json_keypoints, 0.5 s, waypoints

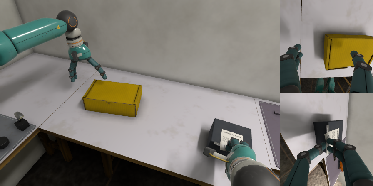R 607 -236 91, 77 7 -64, 64 6 77, 0, tips 0 -8 146, 12 9 147, -12 9 147. L 670 363 104, 6 -17 -98, 35 -92 18, 126, tips 0 74 145, 12 -73 147, -12 -73 147. Base. Camera 215 -151 537, 68 39 -62, 51 -86 2
{"right": {"points": [515.4, -245.3, 167.5, 600.9, -236.9, 83.1, 613.6, -235.7, 98.5], "thumb": [0.0, -8.1, 146.1], "index": [11.5, 8.8, 147.2], "middle": [-11.5, 8.6, 147.0]}, "left": {"points": [662.7, 383.8, 222.1, 695.3, 296.0, 117.4, 644.7, 430.5, 90.9], "thumb": [0.0, 74.3, 145.4], "index": [11.5, -73.4, 146.6], "middle": [-11.5, -73.3, 146.6]}, "base": [0.0, 0.0, 0.000]}

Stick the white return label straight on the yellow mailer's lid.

{"right": {"points": [470.3, -246.3, 201.0, 555.7, -236.4, 116.7, 568.4, -234.9, 132.1], "thumb": [0.0, -2.6, 143.3], "index": [11.5, 4.7, 145.1], "middle": [-11.5, 3.1, 145.5]}, "left": {"points": [662.1, 383.9, 222.6, 694.7, 296.1, 117.9, 644.2, 430.6, 91.3], "thumb": [0.0, 75.0, 146.0], "middle": [-11.5, -73.2, 146.6]}, "base": [0.2, 0.1, 0.000]}
